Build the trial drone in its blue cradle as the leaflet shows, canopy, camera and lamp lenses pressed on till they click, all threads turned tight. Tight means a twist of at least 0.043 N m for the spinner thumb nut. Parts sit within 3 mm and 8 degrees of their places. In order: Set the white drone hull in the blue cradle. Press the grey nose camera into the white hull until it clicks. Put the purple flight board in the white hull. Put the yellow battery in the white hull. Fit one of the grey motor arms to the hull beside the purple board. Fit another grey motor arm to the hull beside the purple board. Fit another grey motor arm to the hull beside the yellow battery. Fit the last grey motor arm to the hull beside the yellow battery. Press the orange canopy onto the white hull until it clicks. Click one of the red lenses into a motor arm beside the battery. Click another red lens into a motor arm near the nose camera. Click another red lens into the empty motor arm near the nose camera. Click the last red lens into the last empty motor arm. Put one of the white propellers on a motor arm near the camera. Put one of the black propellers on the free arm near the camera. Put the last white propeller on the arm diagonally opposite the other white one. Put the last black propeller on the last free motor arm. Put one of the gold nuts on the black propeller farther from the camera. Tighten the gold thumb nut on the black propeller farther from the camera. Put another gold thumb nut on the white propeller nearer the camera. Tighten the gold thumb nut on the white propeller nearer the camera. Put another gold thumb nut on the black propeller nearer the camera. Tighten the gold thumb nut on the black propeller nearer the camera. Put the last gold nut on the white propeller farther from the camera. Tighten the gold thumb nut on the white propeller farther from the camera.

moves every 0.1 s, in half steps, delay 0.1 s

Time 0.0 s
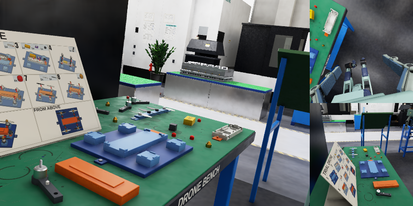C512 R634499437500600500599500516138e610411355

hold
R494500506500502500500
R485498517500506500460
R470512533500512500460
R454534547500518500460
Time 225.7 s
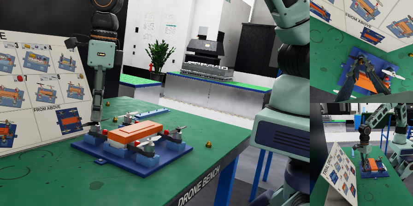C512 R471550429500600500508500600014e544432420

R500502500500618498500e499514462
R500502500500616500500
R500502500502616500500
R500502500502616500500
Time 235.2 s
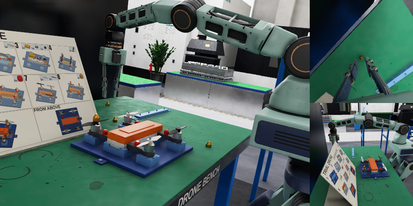C512 R463559542501600499587500548028e526477483

hold
hold
hold
hold
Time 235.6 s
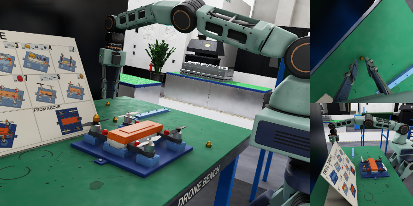C512 R462559542500600500588500548028e526477483

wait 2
R500514502502502500500
R499528504502506500500
R498534502
R500530502
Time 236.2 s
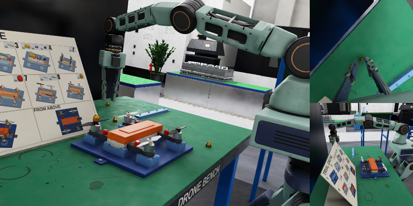C512 R462563542501600501589499546028e525479483

R500520500
R500512500
hold
hold
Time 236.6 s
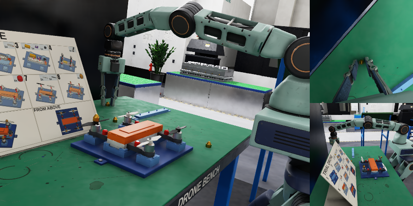C512 R462567542501600500589499546028e525481483

hold
R500500500500500500483
hold
hold
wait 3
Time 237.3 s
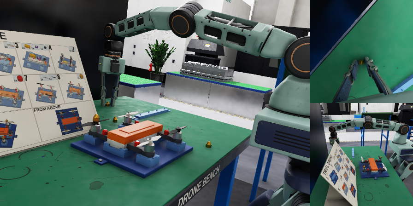C512 R462567542500600500589499546022e525480483

hold
hold
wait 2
R501486496500496500500
R503472490500490500500
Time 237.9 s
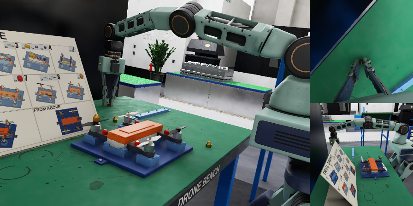C512 R462567542501600500589499546014e525479483

R508466473500476500500e497448462
R516474453500460500500
R521476436502444500500
R524478426502434498500
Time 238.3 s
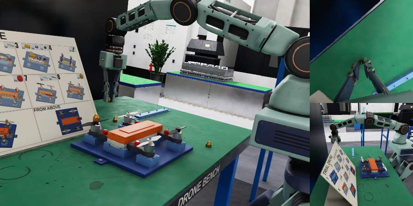C512 R465560534499600501575500566014e525464472

R525480422500430498500
R525480422500430498500
R527478421500430498500
R527478421499430496500
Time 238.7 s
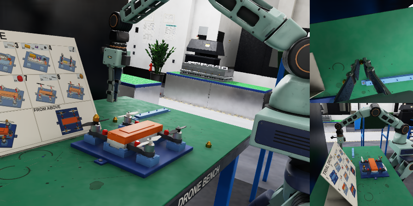C512 R470556517499600502531499595014e531447461

R527480421497428496500
R525480422498428498500e534450467
R525480422500430498500
R525478422500430498500
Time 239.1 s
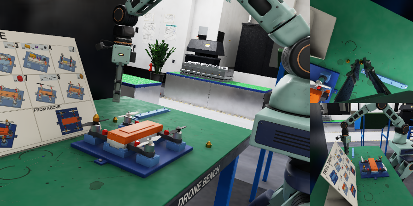C512 R476551500499600501477499597014e538435454

R525478422500428498500
R528480423500430498500
R526480424498432498500
R526480424498430498500
